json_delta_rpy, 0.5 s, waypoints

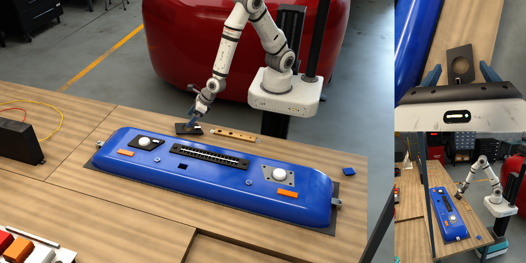R 429 -332 73, 18 -52 -83, -95 -32 0, 88. Base. Camera 1667 212 1060, -73 -30 -62, -36 93 -2

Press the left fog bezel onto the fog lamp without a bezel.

{"arm": {"position": {"x": 3.6, "y": -9.3, "z": -20.0}, "rotation": {"roll": -0.4, "pitch": -0.2, "yaw": 1.7}, "grip": 0.93}, "base": {"forward": 0.0, "left": -0.1, "turn_left": 0.0}}
